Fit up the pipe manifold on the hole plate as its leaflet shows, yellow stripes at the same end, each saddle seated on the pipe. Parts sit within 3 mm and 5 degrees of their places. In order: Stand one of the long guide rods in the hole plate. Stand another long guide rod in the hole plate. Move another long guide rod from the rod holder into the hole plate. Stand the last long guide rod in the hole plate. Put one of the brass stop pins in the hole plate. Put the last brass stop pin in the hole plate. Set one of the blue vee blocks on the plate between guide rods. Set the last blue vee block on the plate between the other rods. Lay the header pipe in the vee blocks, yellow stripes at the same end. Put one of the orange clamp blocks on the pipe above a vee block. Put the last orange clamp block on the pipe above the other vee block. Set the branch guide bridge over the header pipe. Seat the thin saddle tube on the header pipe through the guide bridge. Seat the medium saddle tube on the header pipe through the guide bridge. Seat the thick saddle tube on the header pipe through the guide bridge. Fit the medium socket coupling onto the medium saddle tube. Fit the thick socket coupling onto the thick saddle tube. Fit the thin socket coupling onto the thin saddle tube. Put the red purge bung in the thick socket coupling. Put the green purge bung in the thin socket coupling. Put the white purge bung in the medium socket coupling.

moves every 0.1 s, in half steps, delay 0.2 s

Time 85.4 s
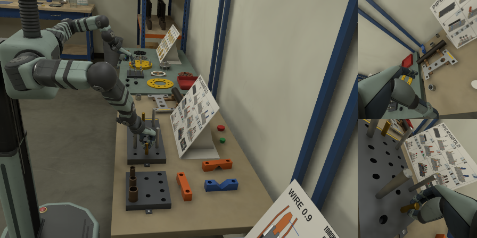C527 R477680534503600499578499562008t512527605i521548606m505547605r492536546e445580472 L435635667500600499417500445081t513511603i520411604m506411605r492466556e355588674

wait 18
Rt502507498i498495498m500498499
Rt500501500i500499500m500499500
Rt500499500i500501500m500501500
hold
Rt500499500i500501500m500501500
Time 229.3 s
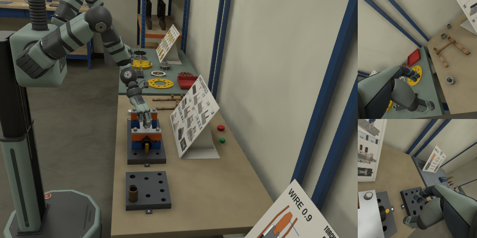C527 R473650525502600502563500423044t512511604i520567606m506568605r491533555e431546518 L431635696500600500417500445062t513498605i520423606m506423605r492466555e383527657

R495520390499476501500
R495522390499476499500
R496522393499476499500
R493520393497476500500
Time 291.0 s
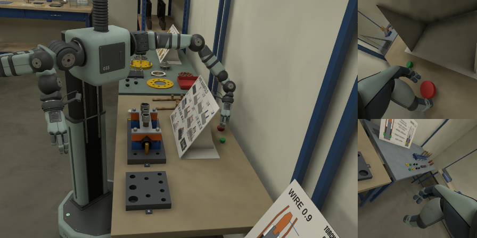C527 R416635457500600500541500409040t513513605i520566606m506565605r491534555e344588493 L573690614501600509511491599053t512493605i520428606m506428605r492466555e529591647

L497512500
Lt500496500i500505500m500505500
Lt500496500i500505500m500505500
L499498501t500496500i500505500m500505500
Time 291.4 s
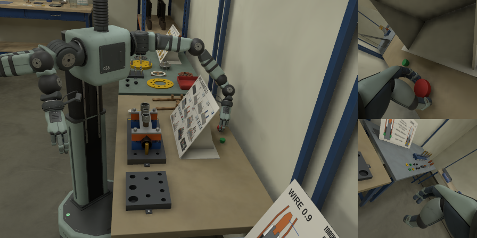C527 R416635458500600500541500409040t513513605i520566606m506565605r491534555e344588493 L573693614501600509511491599042t513489605i520434606m506434605r492466555e529594647

Lt500496500i500506500m500505500
Lt500501500i500506500m500505500
Lt500497499i500502499m500501499
Lt501491499i499502499m500501499r500500499
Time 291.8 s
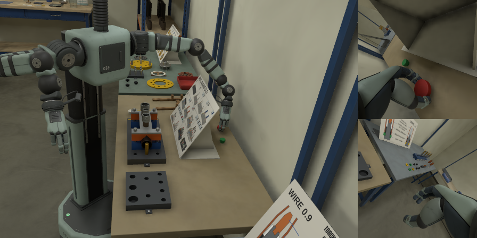C527 R416635457500600500541500409040t513513605i520566606m506565605r491534555e344588493 L573693614501600509511491599037t512489605i520439606m506439605r492466555e529594647

Lt501485498i499503499m500503499r500500497
Lt501487498i499505499
Li499507499m499506499r500500498
Lr500500498
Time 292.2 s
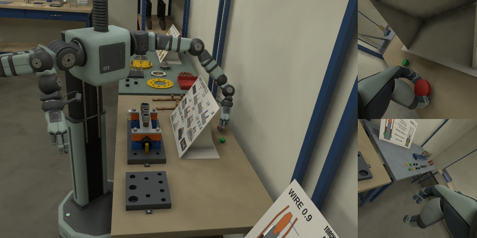C527 R416635458500600500541500409040t513513605i520566606m506565605r491534555e344588493 L573693614501600509511491599036t513485604i520437605m506437605r492466553e529594647

L497498500r500500498
Lr500500498
hold
Lr500500498
hold
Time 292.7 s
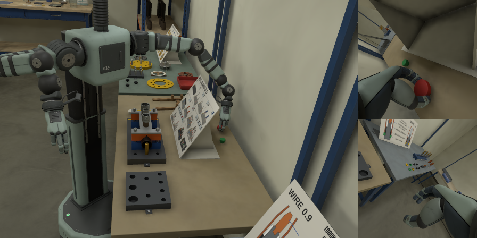C527 R416635458500600500541500409040t513513605i520566606m506565605r491534555e344588493 L573693614501600509511491599035t513486604i520438605m505438605r492466550e529594647

L499494501
L499486501t500488498r500499499
L497468503
L496450502
L499426501r500499499
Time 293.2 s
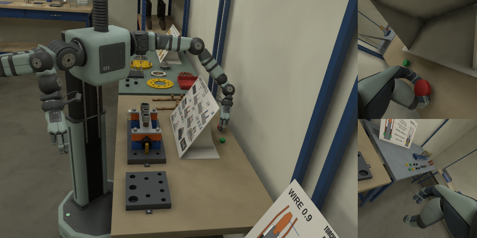C527 R416635458500600500541500409040t513513605i520566606m506565605r491534555e344588493 L573690614501600509511491599035t512486604i520438605m505438605r492465548e529591647

L499408501
L497398500
L496396502
L494394500
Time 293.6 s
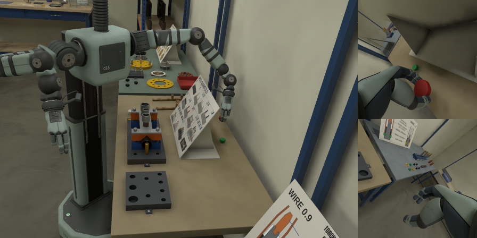C527 R416635458500600500541500409040t513513605i520566606m506565605r491534555e344588493 L573671613501600509511491599035t512486604i520438605m505438605r492464547e527577651

L493390499e474432519
L490388496
L487388493
L483390489
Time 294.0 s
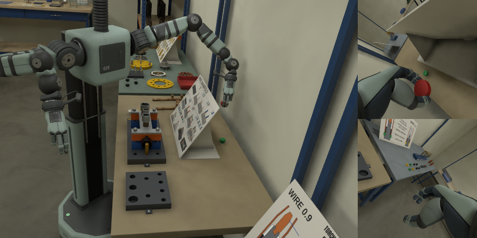C527 R416635458500600500541500409040t513513605i520566606m506565605r491534555e344588493 L572648613501600509511491599035t512486604i520438605m505438605r492464547e521562655

L475392485
L465398479
L452406469
L437428459500502500500
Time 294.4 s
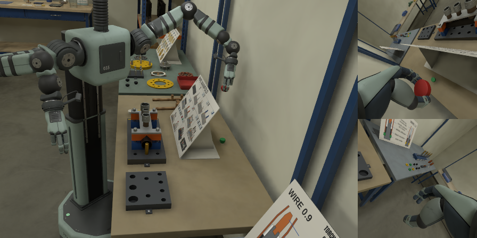C527 R416635457500600500541500409040t513513605i520566606m506565605r491534555e344588493 L566627609501600509511491599035t512486604i520438605m505438605r492464547e513548657

L423456448
L414482443
L411500440501502501500
L411510437e487486493
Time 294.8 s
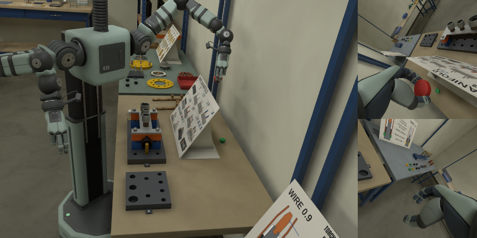C527 R416635457500600500541500409040t513513605i520566606m506565605r491534555e344588493 L553619599501600509512491599035t512486604i520438605m505438605r492464547e504539658

L408512437499502501500
L408512437
L410510439499502499500
L408512437500502500500
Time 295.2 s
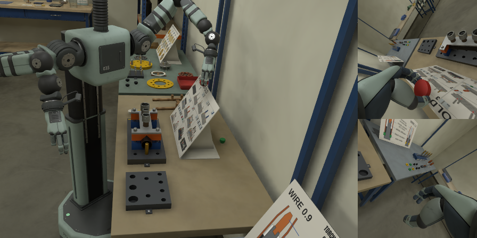C527 R416635457500600500541500409040t513513605i520566606m506565605r491534555e344588493 L532621584501600509513491599035t512486604i520438605m505438605r492464547e502536655

L410512439
L410520439499502501500
L416532444
L424552449500502500500
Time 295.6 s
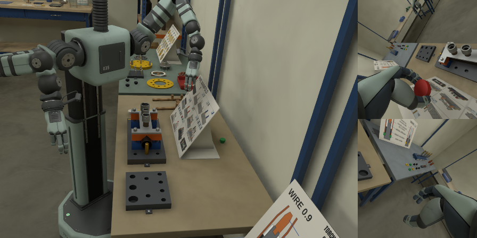C527 R416635457500600500541500409040t513513605i520566606m506565605r491534555e344588493 L516624572501600509514491599035t512485604i520438605m505438605r492464547e501532646

L436572457500502500500
L451588468
L468598479
L481596491
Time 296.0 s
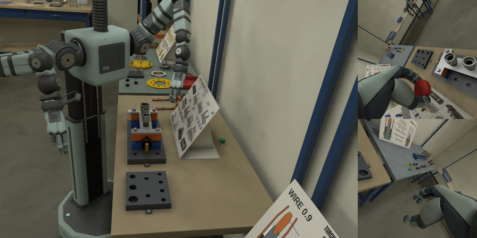C527 R415635457500600500541500409040t513513605i520566606m506565605r491534555e344588493 L502638562502600510515490598035t512485604i520438605m505438605r492464547e505535629

L491580498
L497552503
L497524503
hold
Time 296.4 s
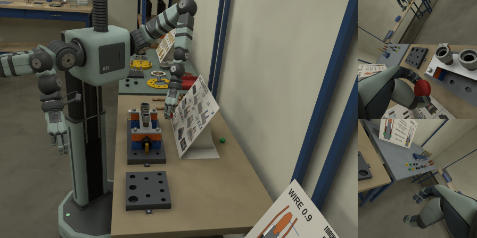C527 R416635457500600500541500409040t513513605i520566606m506565605r491534555e344588493 L500655560501600509515490598035t512486604i520438605m505438605r492464547e513545618

hold
hold
hold
hold
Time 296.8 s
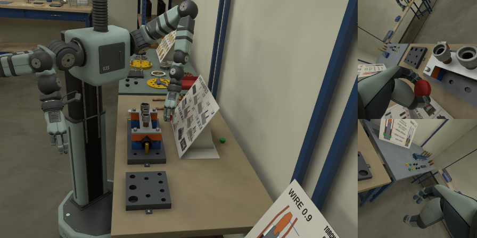C527 R415635457500600500541500409040t513513605i520566606m506565605r491534555e344588493 L499655560502600509515491598035t512485604i520438605m505438605r492464547e513546617

L503500506
L503500506
hold
hold
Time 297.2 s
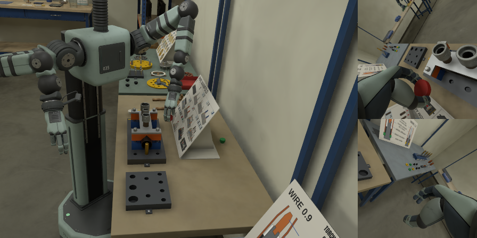C527 R416635457500600500541500409040t513513605i520566606m506565605r491534555e344588493 L500656561501600509515491598035t512486604i520438605m505438605r492464547e514546618

hold
B499499505
B497497515
Lt500489498m501506498 B495495527
B493493538
B492490548
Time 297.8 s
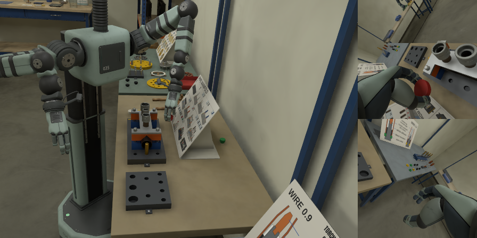C527 R419635457500600500544500410040t513513605i520566606m506565605r491534555e347588490 L500656563501600509513491599035t512486604i520438605m505438605r492464547e511546622

B490488557
B489487565
B488486571
B487485576
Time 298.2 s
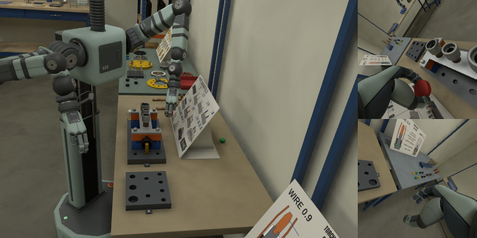C527 R435635460500600500556500417040t513513605i520566606m506565605r491534555e360588481 L500656576500600509498491600035t512486604i520438605m506438605r492464547e502546637

B486484580
B486483583
B486483582
B486483582
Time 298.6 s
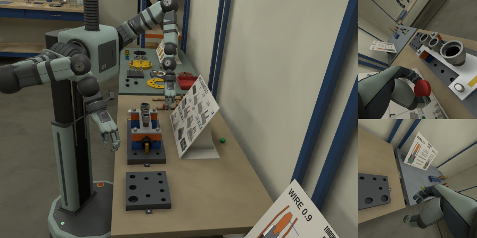C527 R461635469500600500575500434040t513513605i520566606m506565605r491534555e381588471 L495656598498600509473491596035t512486604i520438605m506438605r492464547e483546655

B486483580
Lt502488498 B488485575
B488486570
B489488562
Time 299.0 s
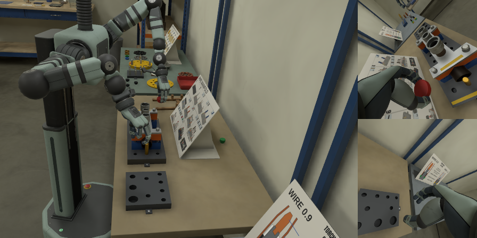C527 R479635481500600500587500451040t513513605i520566606m506565605r491534555e404588467 L486656614496600508454491588035t512486604i520438605m506438605r492464547e461546669

B491489553
B493491544
B494493534
B496496522
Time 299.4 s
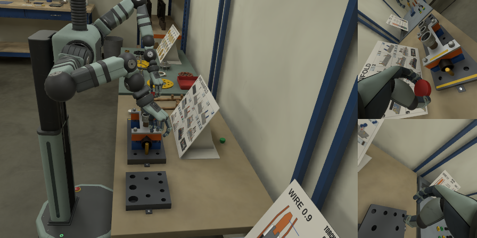C527 R493635494500600500594500467040t513513605i520566606m506565605r491534555e420588467 L477656626494600507440491579035t512486604i520438605m506438605r492464547e444546676

B498498511
hold
hold
hold
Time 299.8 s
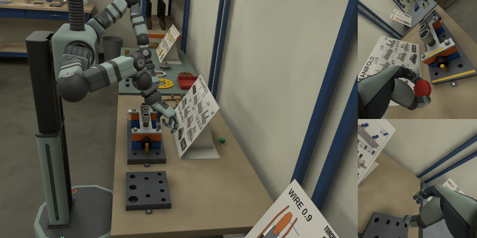C527 R497635499500600500596500472040t513513605i520566606m506565605r491534555e424588467 L474656630494600507435491576035t512486604i520438605m506438605r492464547e439546677

hold
L495472487
L493448469
L492444438500502500500
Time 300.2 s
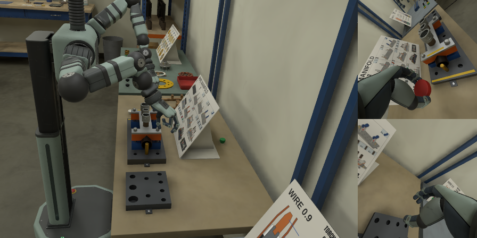C527 R498635499500600500596500472040t513513605i520566606m506565605r491534555e424588467 L474655630494600507435491576035t512486604i520438605m506438605r492464547e439545677

L490452407
L490468390500502500500
L490480387500502500500
L490490387
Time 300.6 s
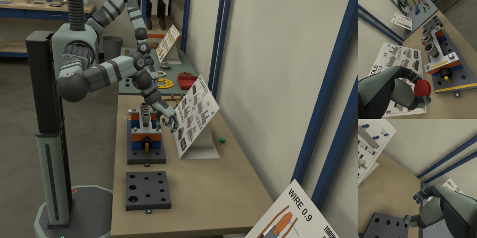C527 R497635499500600500596500472040t513513605i520566606m506565605r491534555e424588467 L473644612494600507436491577035t512486604i520438605m506438605r492464547e438537662

L488494389499504499500
L489508408
L490518434
L493514466
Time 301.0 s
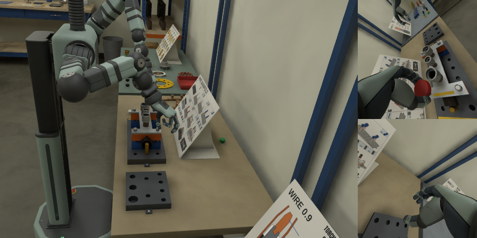C527 R498635498500600500596500472040t513513605i520566606m506565605r491534555e424588467 L471643591494600507438491578035t513486604i520438605m506438605r492464547e441536643

hold
hold
L497498503
hold
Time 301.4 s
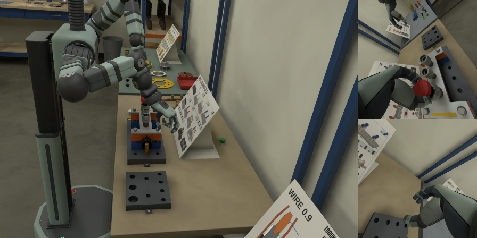C527 R497635498500600500596500472040t513513605i520566606m506565605r491534555e424587467 L471645584495600507438491578035t513486604i520438605m506438605r492464547e442538639

hold
L499500501
hold
L500500503501500501500
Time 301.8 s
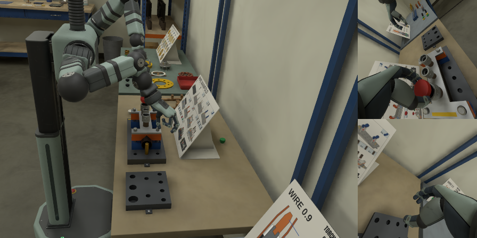C527 R497635498500600500596500472040t513513605i520566606m506565605r491534555e424588467 L471645584495600507438491578035t513486604i520438605m506438605r492464547e442538639

L502504504502500504500
L502508504
L500512503
L499518501
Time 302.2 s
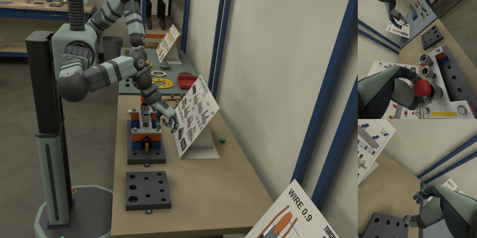C527 R497635499500600500596500472040t513513605i520566606m506565605r491534555e424587467 L471646585493599508438489578035t513486604i520438605m506438605r492464547e443539639

L497524500
L497520500
L496510502
hold
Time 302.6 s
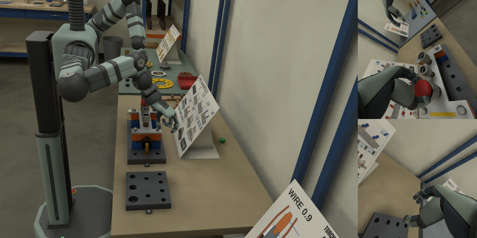C527 R497635498500600500596500472040t513513605i520566606m506565605r491534555e424588467 L471650585493599508438489578035t513486604i520438605m506438605r492464547e446542637

hold
Lt500494499i500503499m500503499
Lt500501500i500501500m500501500
Li500499500m500499500
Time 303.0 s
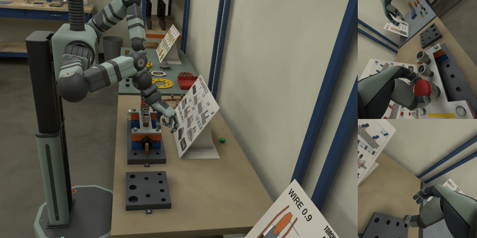C527 R497635499500600500596500472040t513513605i520566606m506565605r491534555e424588467 L471651585493599508438490578036t512487604i520438605m506438605r492464547e446542637

hold
Lt501500500i500498500m500499500
Lt500501500m500498500
Lt500505500i500494500m500494500
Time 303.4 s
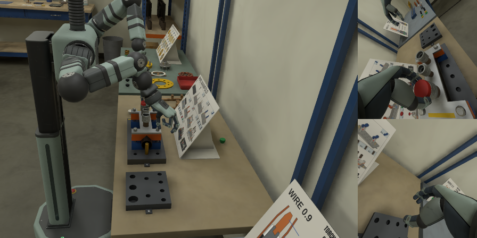C527 R497635498500600500596500472040t513513605i520566606m506565605r491534555e424588467 L471651585493599508438489578039t512488604i520436605m506437605r492464547e446542637

Li500494500m500492500r500501504
Lt500502500m500495500r500502505
Lr500502506
L499488501r500501504
